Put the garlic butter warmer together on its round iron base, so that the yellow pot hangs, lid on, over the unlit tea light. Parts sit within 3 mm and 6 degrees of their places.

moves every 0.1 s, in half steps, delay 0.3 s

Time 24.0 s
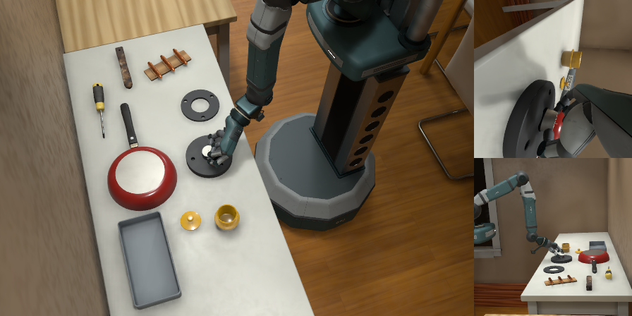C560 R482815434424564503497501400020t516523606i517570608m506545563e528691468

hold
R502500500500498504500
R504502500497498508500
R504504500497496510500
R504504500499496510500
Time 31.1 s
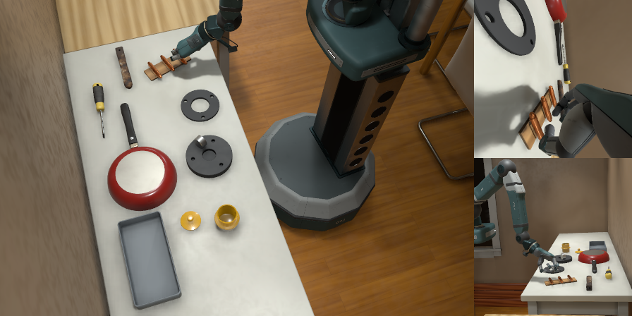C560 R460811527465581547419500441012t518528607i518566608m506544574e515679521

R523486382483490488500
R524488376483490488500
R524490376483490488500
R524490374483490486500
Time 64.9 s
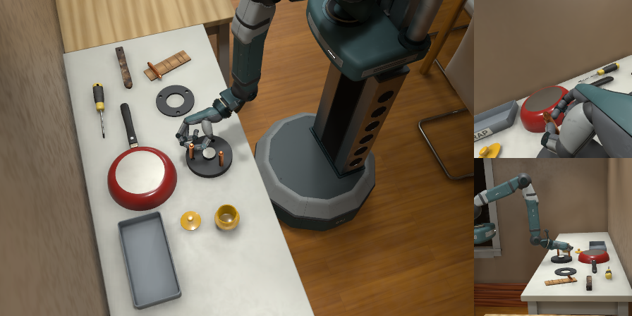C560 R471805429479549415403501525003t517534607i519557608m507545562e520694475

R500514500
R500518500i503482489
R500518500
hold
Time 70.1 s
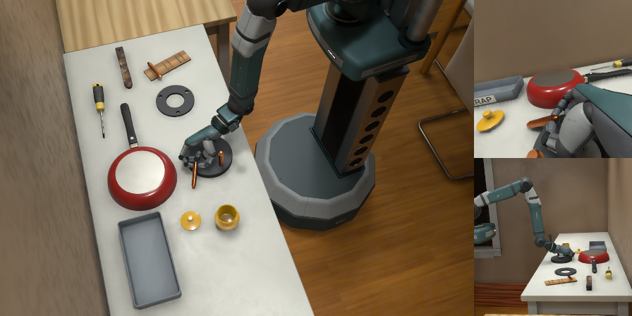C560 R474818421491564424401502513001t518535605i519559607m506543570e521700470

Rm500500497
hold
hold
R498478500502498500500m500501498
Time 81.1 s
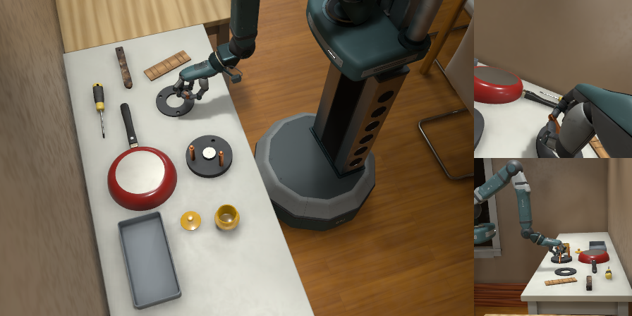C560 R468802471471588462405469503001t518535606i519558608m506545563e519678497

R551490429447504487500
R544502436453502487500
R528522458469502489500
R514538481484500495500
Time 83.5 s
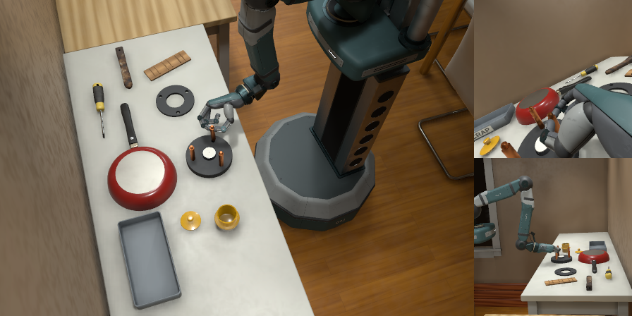C560 R486805444473542413404498529000t521536605i519558607m506545563e517699476

R502502500
R500498500
R500494498
R498494498
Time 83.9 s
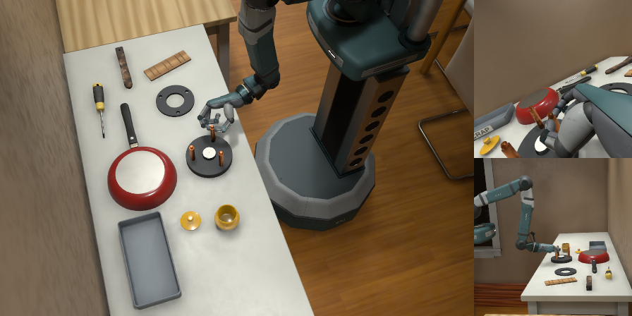C560 R486805444473542413404499529000t520536605i519558607m506545563e517699476

R498494498
hold
hold
hold
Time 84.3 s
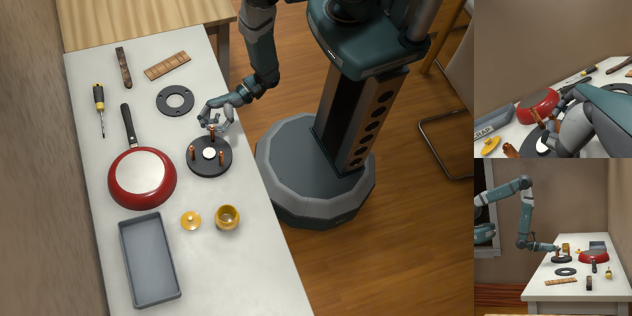C560 R486804444474542413404499529000t519536605i519558608m506545563e518697476

R500500500496502500500
R500500500492502497500
R500500500492502495500
R500500500494502497500
hold
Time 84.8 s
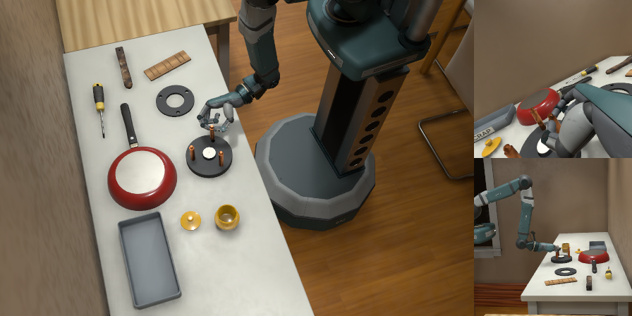C560 R486803443473540413404500529000t518536605i519558608m506545563e518697476

hold
Rt502516491
R502500502
hold
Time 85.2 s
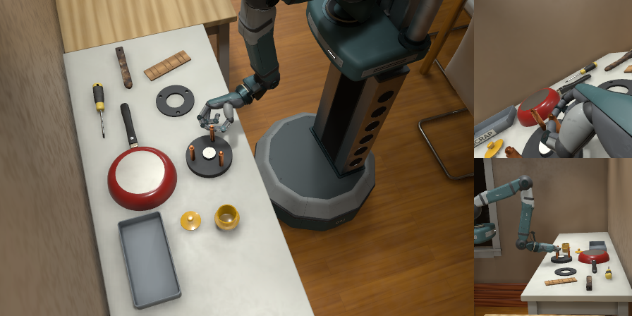C560 R486803443473538411405502530000t518536605i519558608m506545563e517698476

R502504500
R500506500
R500508500
R500510500
R500510500
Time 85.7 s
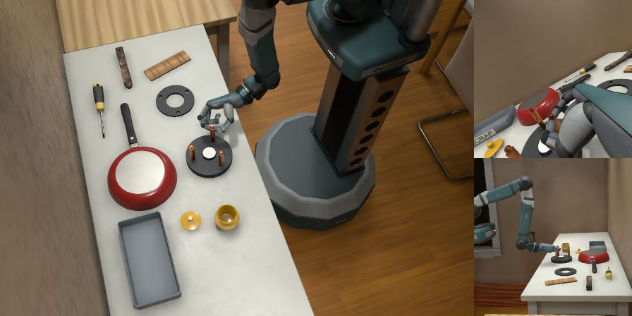C560 R486804443473538411405503530000t519536605i519558608m506545563e517698475

R500508500
hold
hold
hold
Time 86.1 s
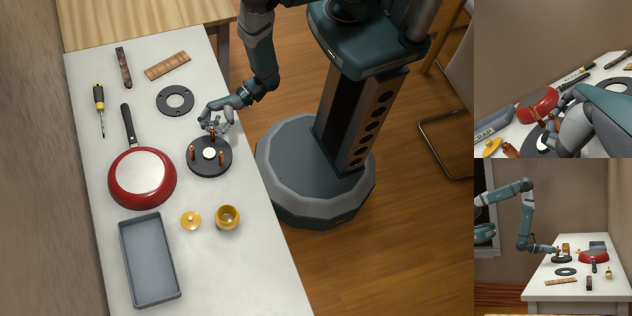C560 R486806443473538411405502530000t519536605i519558608m506545563e517701475

Rt501509496i501491495
Rt501500500i500499500
Rt500498500i500502500
Rt500496501i500504500
Rt498489500i499511499m500499503
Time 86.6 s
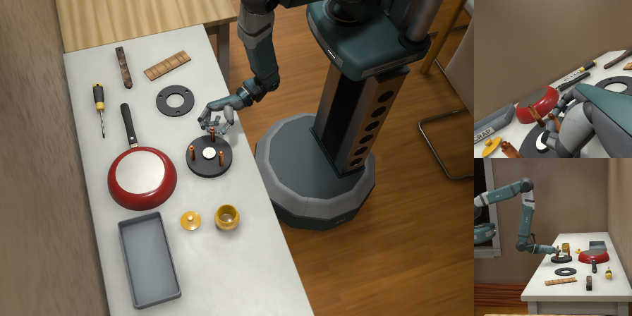C560 R486806443473538411405502530000t519536605i519558608m506545563e517701475

Rt498481501i498519499m500500506
Rt497487501i498514499m500500506
Rt499493500m500500506
Ri499501500m500500505
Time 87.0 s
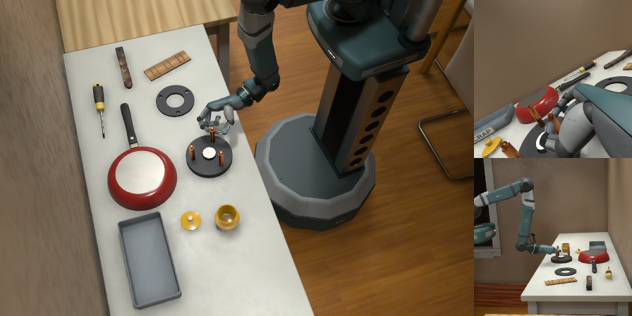C560 R486806443473538411405502530008t519531606i518563608m506544563e517701475

Ri500499500m500499504
Rm500500503
hold
hold
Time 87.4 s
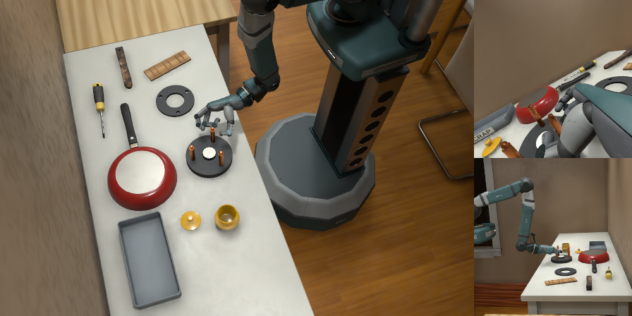C560 R486806443473538411405502530027t516518606i516577607m506544571e517701475

hold
R503490510500502500500
R508474525500504500500
R497468536512504501500
R474474542530502503500
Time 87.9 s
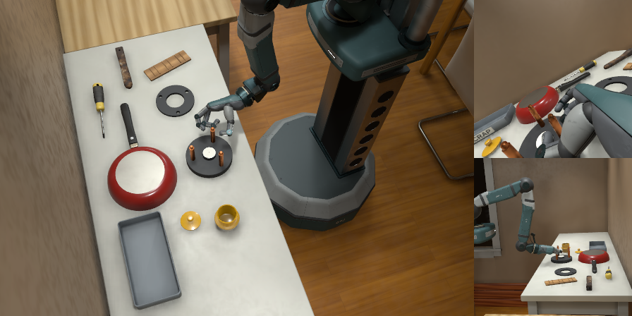C560 R486806444473538411405502530027t517518606i516576607m506544574e517701475

R452488544546498502500
R439502548556494501500
R435508550558492500500
R431512552558488498500
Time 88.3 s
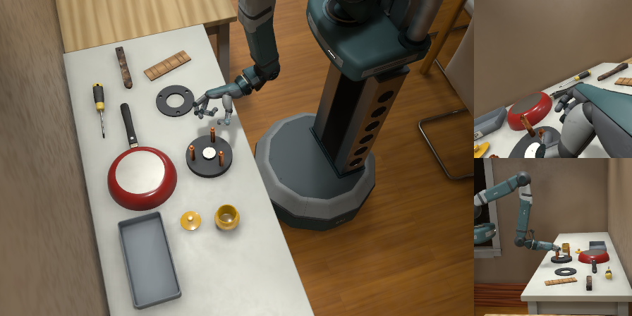C560 R483801451471550418405497532027t517518606i516576607m506544574e517693480

R431514554559484496500
R430514556557480493500
R430514556555478491500
R429514553553474489500
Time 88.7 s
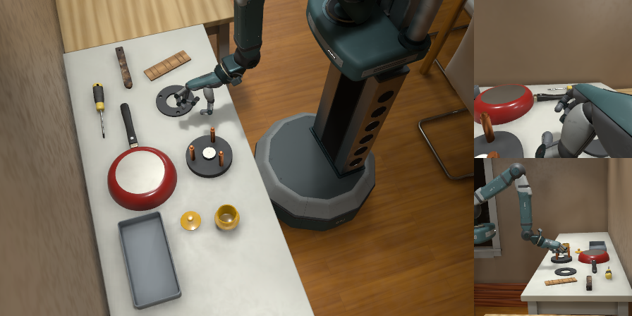C560 R469804462476579444403486521027t517518606i516576607m506544574e519682491

R431516554551470487500
R435520552546470486500
R445526545537474487500
R461532532525480490500
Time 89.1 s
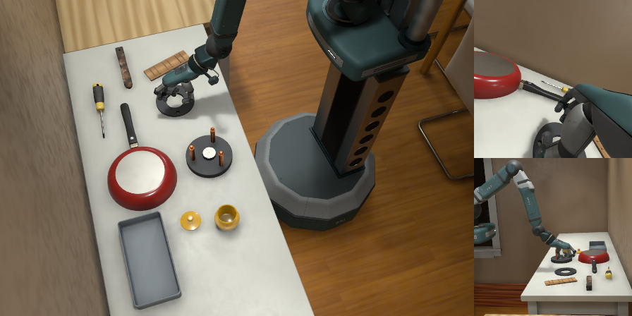C560 R455808474489596476401489498027t517518606i516576607m506544574e518679499

R476526520515488495500
R491514509
hold
R500498502
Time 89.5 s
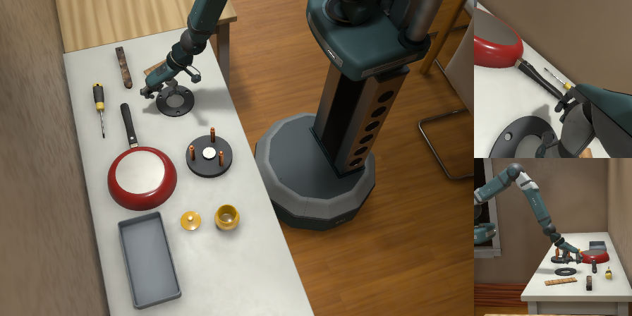C560 R445814483500600498402500479027t517518606i516576607m506544574e514683503

R500498502500500500500
hold
R500510500500500502500
R500526500499500508500
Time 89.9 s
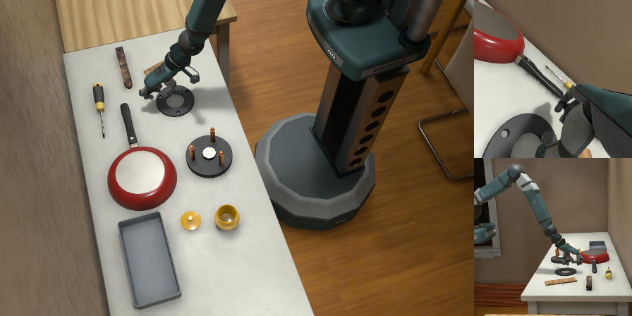C560 R445815484500600500402500478027t517518606i516576607m506544574e513685503

R500538500497500510500
R500542500
R500536500500500502500
R500526500
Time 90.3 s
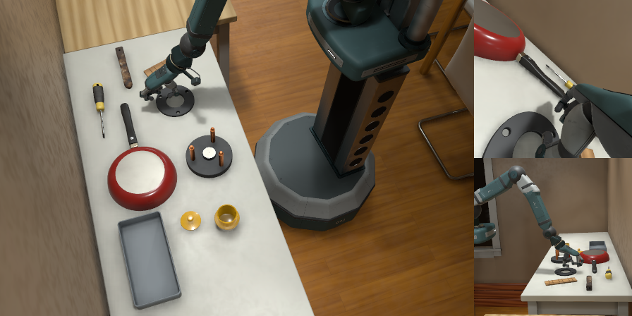C560 R445819484497600499403497478027t517518606i516576607m506544574e512687503

R502516500
hold
R500508500
Rt500499501
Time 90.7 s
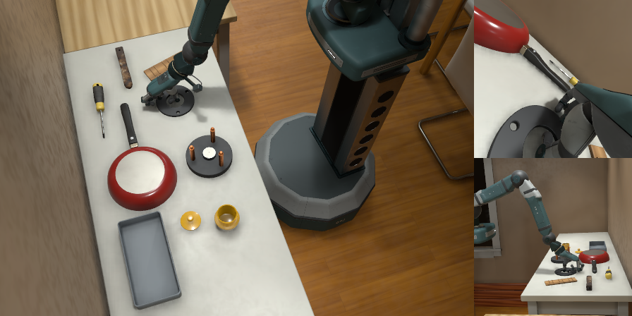C560 R445825484495600499403495478027t517518606i516576607m506544574e508693502

R500508500500500502500
Rt499499501
hold
Rt500505500i500495500
hold
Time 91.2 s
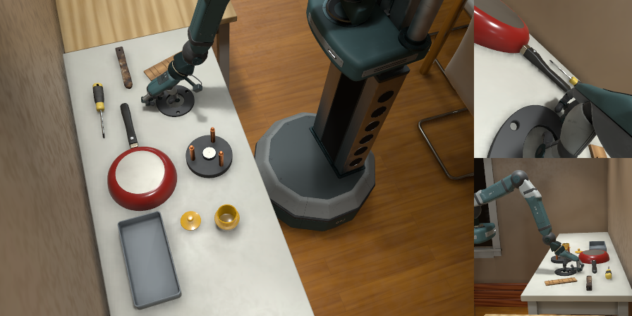C560 R445825484495600499403495478027t517518606i516576607m506544574e508693502

hold
Ri501495500
Ri500501500
Rt500500501i500500501
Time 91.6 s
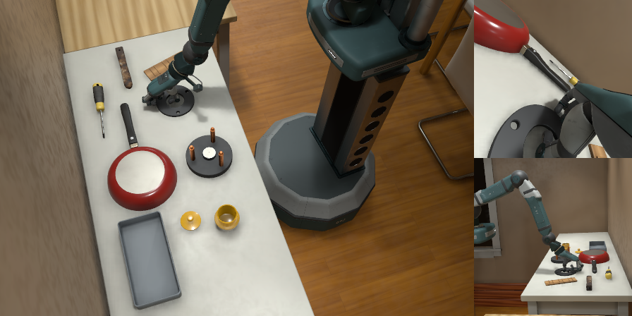C560 R445825484495600499403495478023t517520606i517572607m506544574e508693503

Rt500502500i500496499m500500499
Rt501509498i502488495m500500497
Rt501517496i503482492
Rt502517496i503483492m500500497
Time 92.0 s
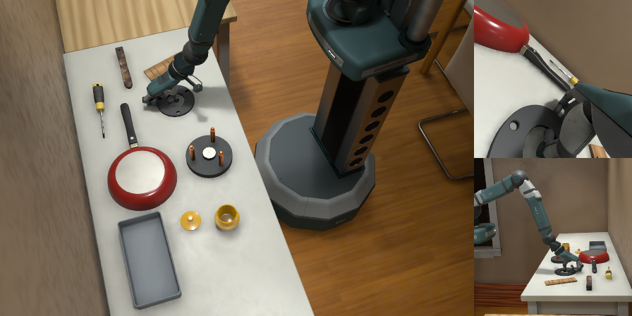C560 R445825484495600499403495478021t517522605i517571608m506544574e508693503

Rt502518495i503483492m500500497
Rt502519495i503482492m500500497
Rt502518494i504482491m500500497
Rm500500497
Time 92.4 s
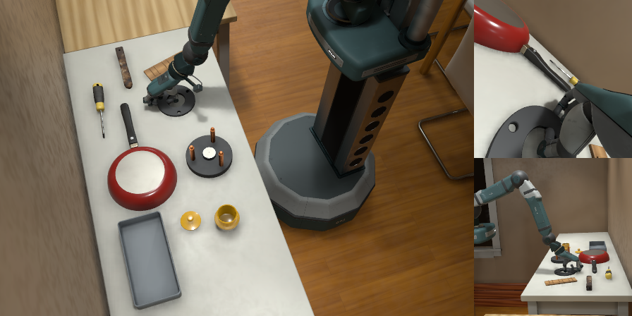C560 R445825484495600499403495478017t516524605i517568607m506544571e508693503

hold
Rm500500497
hold
Ri500481490m499495500
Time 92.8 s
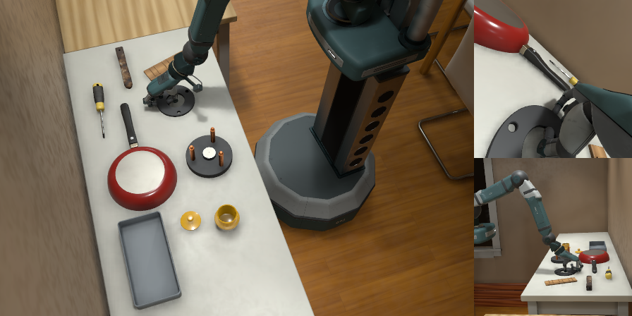C560 R444825484495600499403494478016t518525606i520568608m506544567e508693503

hold
hold
Rm500498501
hold
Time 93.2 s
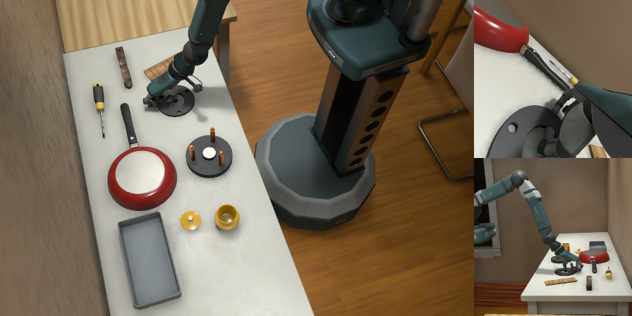C560 R445825484495600499403494478015t516525606i518568608m506542565e508693502

hold
hold
hold
hold
hold
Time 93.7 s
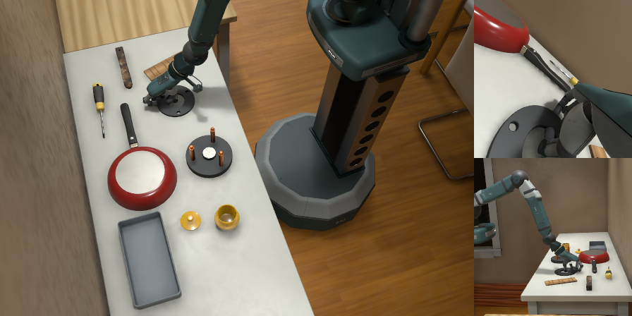C560 R444825484495600499403495478013t516525606i517568608m506538567e508693502

R502498500497500508500
R504486500496500516500
R508472501494500526500
R512460503493500533500
R516456504490500539500
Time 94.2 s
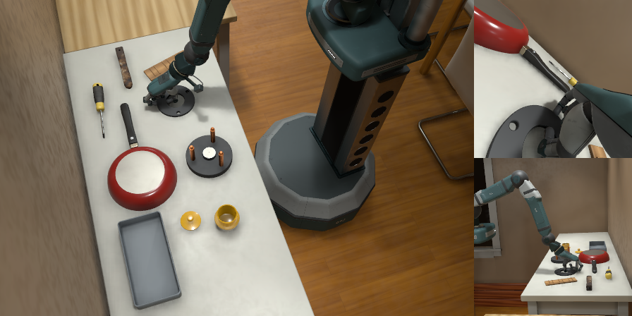C560 R445824484492600498403491478013t517525606i517568608m506538567e508693502

R520456504490500543500
R524458504490500543500
R527458507490500543500
R531460507490500545500
